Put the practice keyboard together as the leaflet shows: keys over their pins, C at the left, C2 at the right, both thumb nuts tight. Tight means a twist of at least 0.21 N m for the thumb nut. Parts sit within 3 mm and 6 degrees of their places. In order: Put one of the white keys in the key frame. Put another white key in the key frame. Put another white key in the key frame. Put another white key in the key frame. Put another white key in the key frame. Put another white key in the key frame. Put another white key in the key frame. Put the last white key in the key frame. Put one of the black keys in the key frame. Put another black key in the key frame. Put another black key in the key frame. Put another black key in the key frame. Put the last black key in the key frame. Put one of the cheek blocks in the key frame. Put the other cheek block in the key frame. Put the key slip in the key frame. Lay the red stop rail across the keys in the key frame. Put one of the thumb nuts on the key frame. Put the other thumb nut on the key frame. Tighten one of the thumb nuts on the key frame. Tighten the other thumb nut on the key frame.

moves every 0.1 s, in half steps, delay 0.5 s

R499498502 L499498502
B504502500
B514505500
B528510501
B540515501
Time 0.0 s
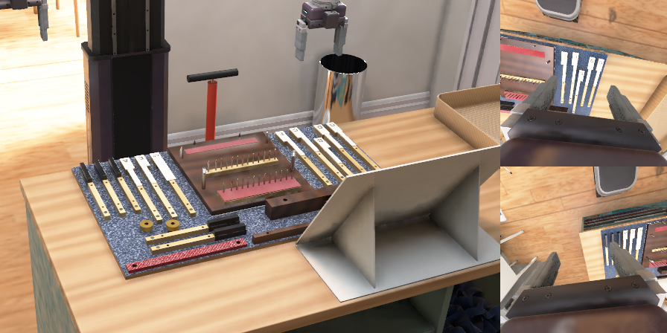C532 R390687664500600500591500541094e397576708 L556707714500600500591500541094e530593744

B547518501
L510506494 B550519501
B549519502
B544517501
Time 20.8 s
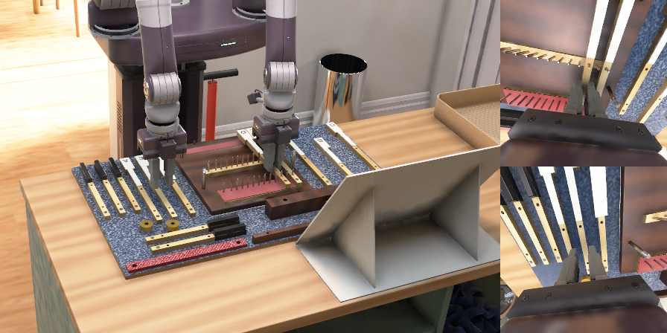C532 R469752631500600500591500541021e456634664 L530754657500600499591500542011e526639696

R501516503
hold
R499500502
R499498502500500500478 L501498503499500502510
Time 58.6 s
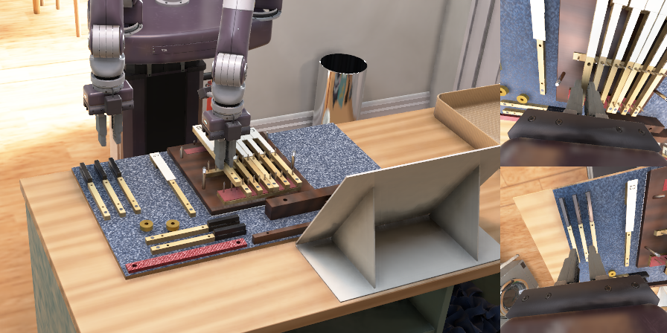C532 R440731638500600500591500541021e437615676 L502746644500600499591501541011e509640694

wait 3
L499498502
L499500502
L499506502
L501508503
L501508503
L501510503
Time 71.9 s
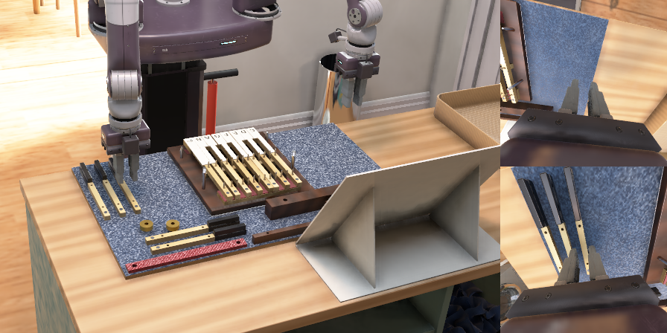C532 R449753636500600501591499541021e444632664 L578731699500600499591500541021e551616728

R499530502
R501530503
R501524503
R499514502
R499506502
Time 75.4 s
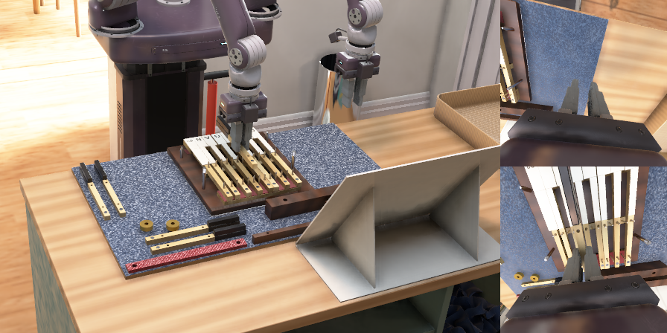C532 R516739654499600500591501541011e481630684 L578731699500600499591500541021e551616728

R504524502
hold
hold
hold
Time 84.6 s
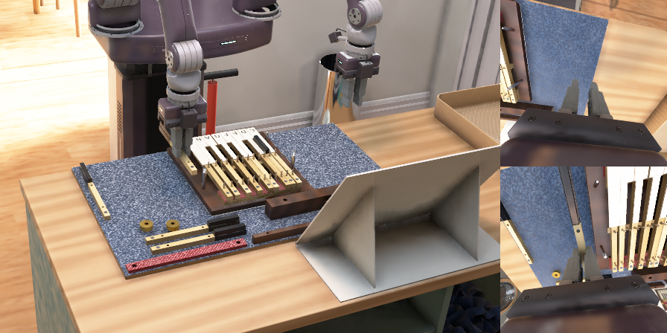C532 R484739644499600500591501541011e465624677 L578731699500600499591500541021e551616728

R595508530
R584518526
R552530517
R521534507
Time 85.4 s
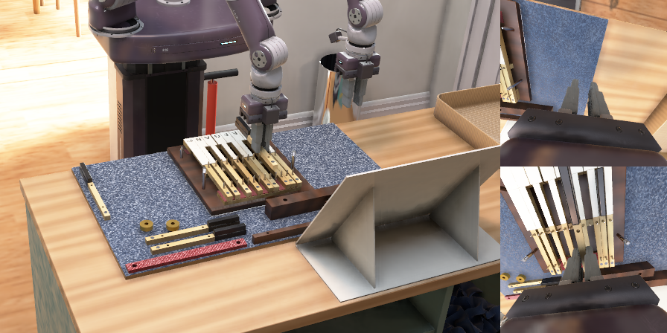C532 R526743656499600501591501541011e487636684 L578731699500600499591500541021e551616728

hold
hold
hold
hold
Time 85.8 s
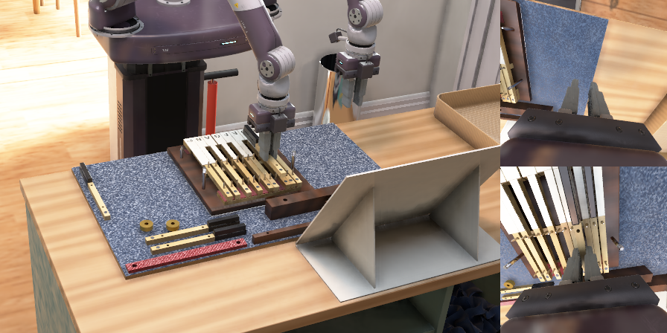C532 R527746656500600500591500541011e488638684 L578731699500600499591500541021e551616728

hold
R497498501
hold
hold
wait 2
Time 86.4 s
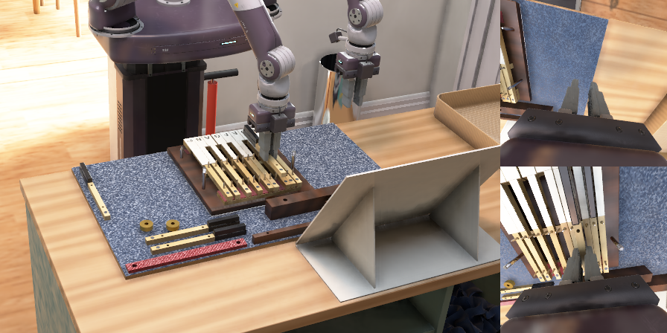C532 R527747656500600500591500541011e488639684 L578731699500600499591500541021e551616728

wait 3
R497500501
R497504501
R497508501
R497510501
R497510501
R497510501
R497510501
R497510501
R497508501
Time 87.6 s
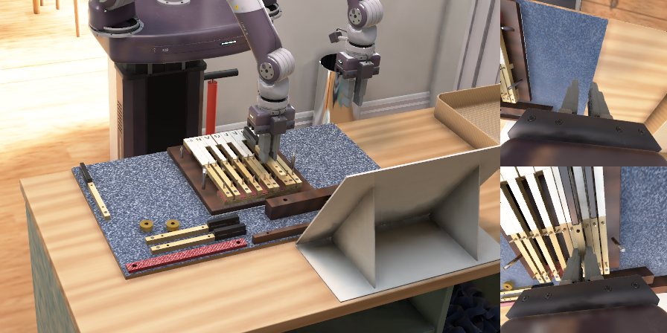C532 R527748656500600500591500541011e488640684 L578731699500600499591500541021e551616728

R497508501
R499510502
hold
R497502501
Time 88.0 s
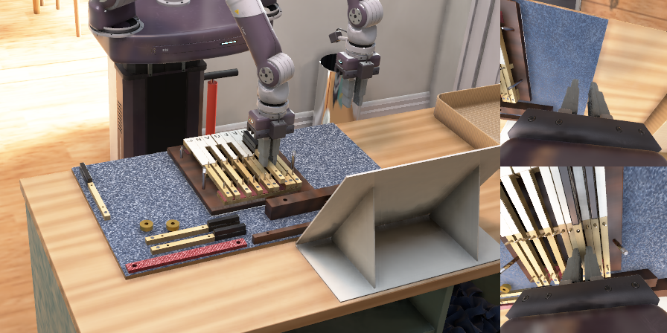C532 R527751656500600500591500541011e489642683 L578731699500600499591500541021e551616728

hold
hold
R497498501500500500510
R497498501500500500507
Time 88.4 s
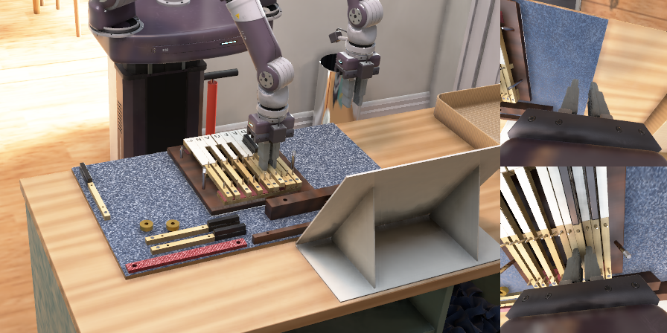C532 R527753656500600500591500541011e489643683 L578731699500600499591500541021e551616728

hold
hold
R497494501 L497498496500498500500
R497480501 L492500482500490500500
R495460497 L488504464500478500504
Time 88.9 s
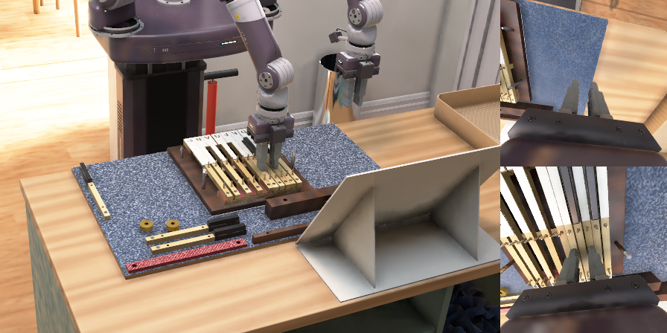C532 R527753656500600500591500541018e489643683 L578731699500600499591500541021e551616728

R485442485 L484506443501458498500
R474438469500504500500 L481506430501442498503
R458460447500524500500 L480506429500436500500
R448484432500544500500 L480506432498434499503
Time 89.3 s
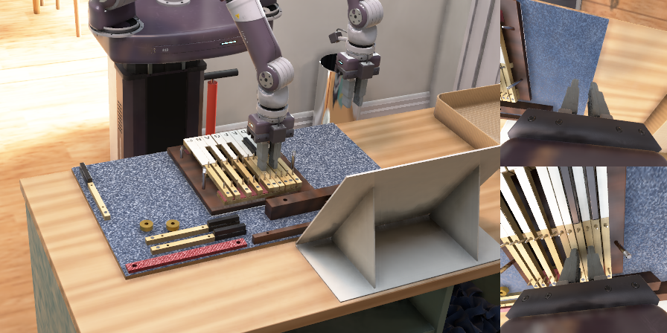C532 R527752656500600500591500541018e489642683 L578731697500600499590500544021e551617727

R449496435502556501500 L483508436498432499500
R456498444500562500500 L484506438497432501503
R461498451499564502500 L484506438497432501500
R463498455499566502500 L484506438498432499503
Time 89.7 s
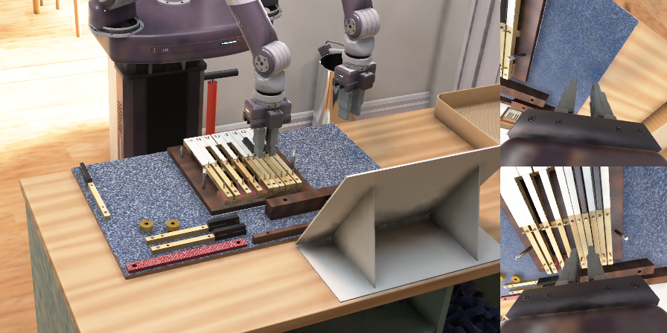C532 R522741649501600500594500534018e483635681 L574733683500600501566499575028e549621718

R463500455500566500500 L483506436498432499500
R463500455498564499503 L480508429500432500503
R463500455497564501500 L478512417500436500500
R463498452499564502500 L478518412498448499500
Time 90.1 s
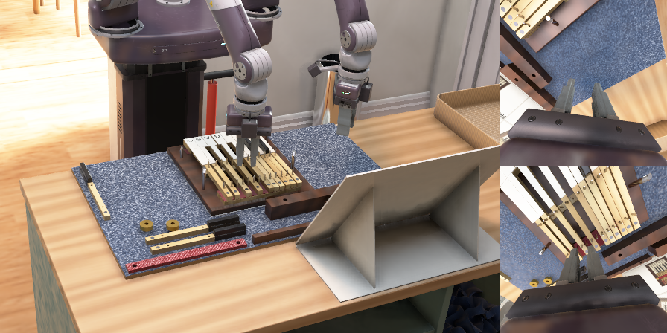C532 R512740636500600501599500489018e478636674 L571735669500600500521500598034e548627710

R460498448500564500500 L478528415498470499500
R458500445498560499500 L482536426
R451508436500550500500 L488536452
R446516432500538500500 L494530478
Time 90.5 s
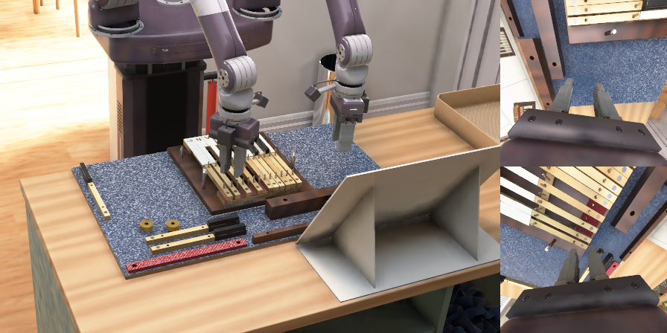C532 R504741624500600500578500438021e473638668 L566738651500600501466499594040e545635701

R451534441497520501500 L497520494
R463544455497506501500 L498510499
R481542476 L501504503
R493532492
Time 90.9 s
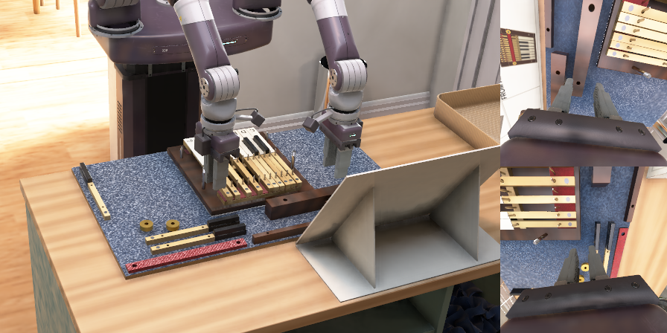C532 R494742611501600501546501411021e468643661 L563745637500600502458498591040e543650692

R499520502
R500510504
hold
hold
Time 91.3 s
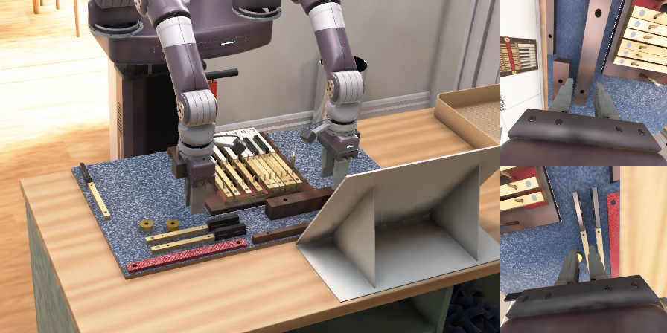C532 R487750602500600501540501408021e464654655 L563748636500600501459499591040e543653692

hold
hold
R501498503
R503498504
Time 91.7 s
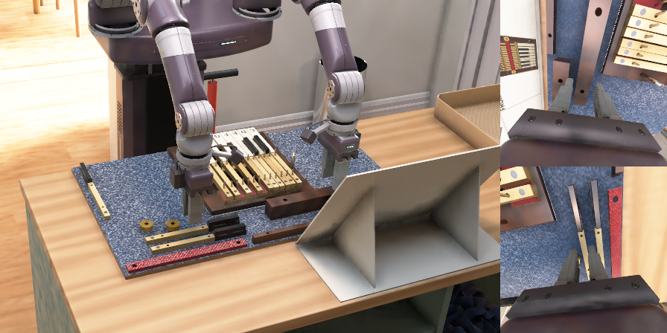C532 R487753602500600500541500409021e464656654 L563748636500600501459499591040e543653692

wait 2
R500500504
R503512504
R503524504
R503528504
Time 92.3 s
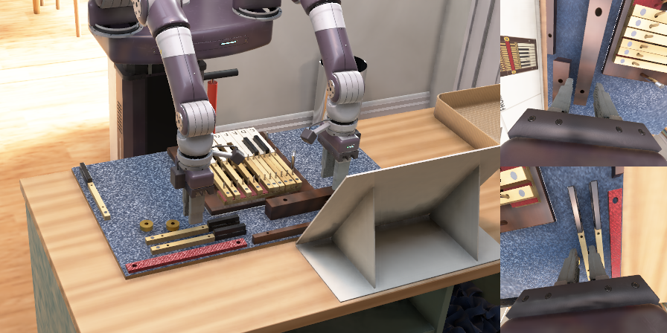C532 R488753602500600500541500409021e464656654 L563748636500600501459499591040e543653692

R501528503
R498522504
R499514502
R499506502
hold
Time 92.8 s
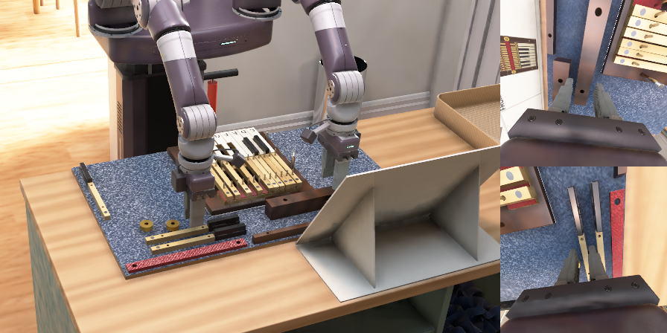C532 R488757602500600500541500409021e465659654 L563748636500600501459499591040e543653692

hold
hold
R501498503498500499479
hold
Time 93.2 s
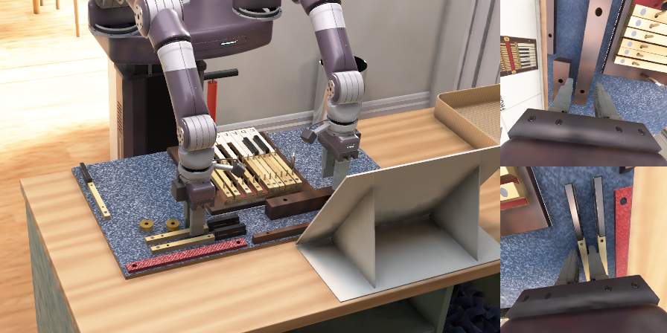C532 R488762603500600500541500409021e465663653 L563748636500600501459499591040e543653692

hold
hold
hold
hold
R499478502
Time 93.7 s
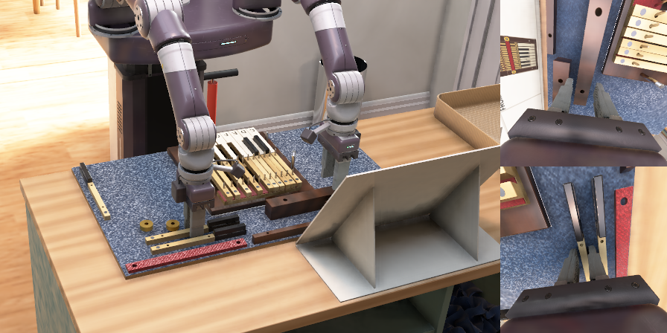C532 R488762603501600500541499409011e465662654 L563748636500600501459499591040e543653692

R498458504
R498434504 L500496504
R502416508
R512414527502494501500
R522428551502482501500
R530456565502464501500
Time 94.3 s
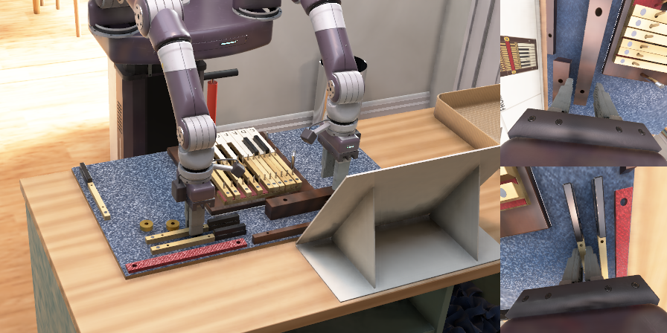C532 R488759602501600499541499409011e465658654 L563748636500600501459499591040e543653692

R534482571502446501500
R533496569502438501500
R530500562502436501500
R527500558502436501500
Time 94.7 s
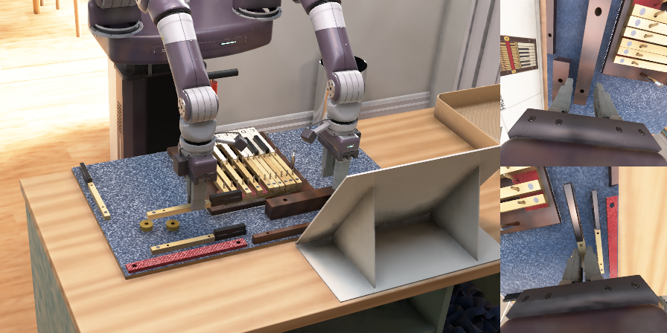C532 R491741608501600499546499411011e465644660 L563747637500600501459499591040e543653692

R525498557502438501500
R526498556500438500500
R525500557501438498500 L499498502
R525500557503438499500
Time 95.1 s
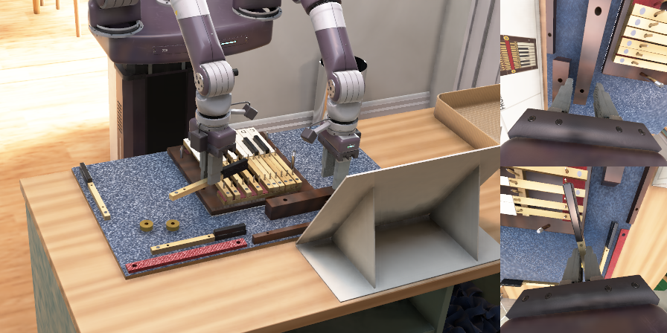C532 R497739620500600499576499435011e469637667 L563747637500600501459499591040e544653692

R527498558502438501500
R529498564500438500500
R532500570500442500500
R535510574500456500500
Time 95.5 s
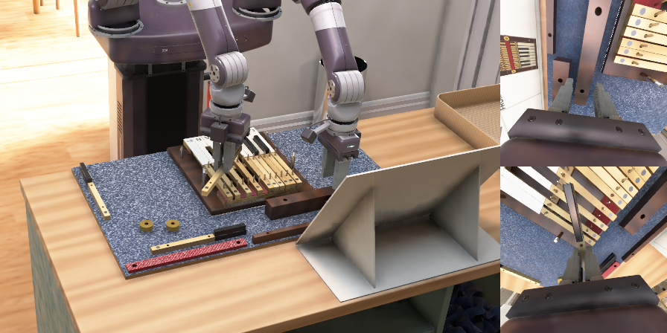C532 R503739632500600499597500477011e473633673 L563747637500600501459499591040e543653692

R533520569502472501500
R520528543501486498500
R506532517501496498500
R500520504
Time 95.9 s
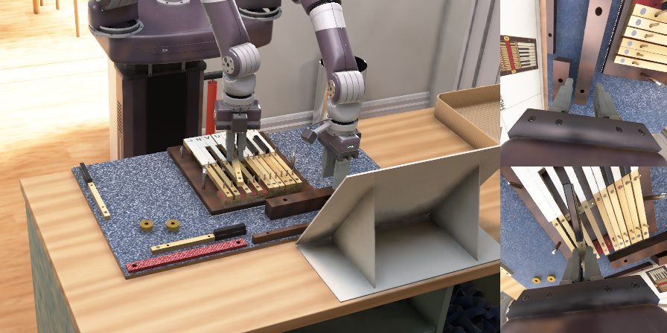C532 R509740645500600500597500524011e477630680 L563748636500600501459499591040e544653692

hold
R497498501
hold
hold
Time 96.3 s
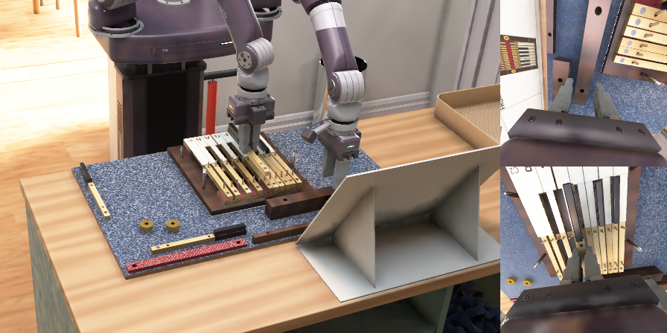C532 R515745657500600500591500542011e482633684 L563747637500600501459499591040e544653692

hold
hold
R498500499
hold
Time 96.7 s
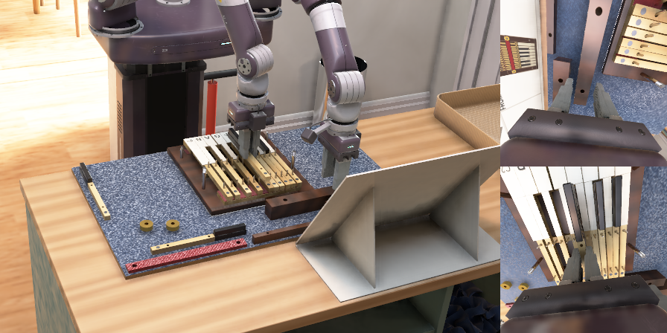C532 R515746657500600500591500541011e482634684 L563747637500600501459499591040e544653692

R497498501
hold
hold
hold
hold
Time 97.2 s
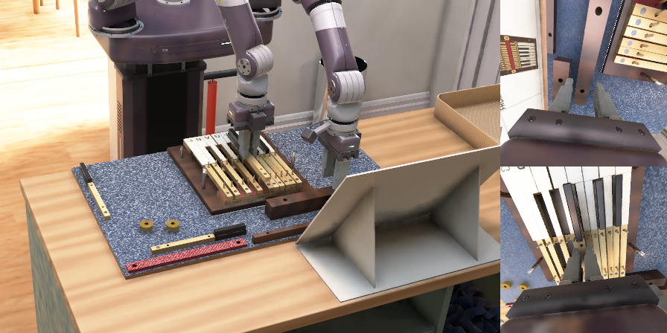C532 R515747657500600500591500541011e482634684 L563747637500600501459499591040e544653692

hold
R498498504
R497498505
R497500505
R498504504
R498508504
R499510502
R499510502
R499510502
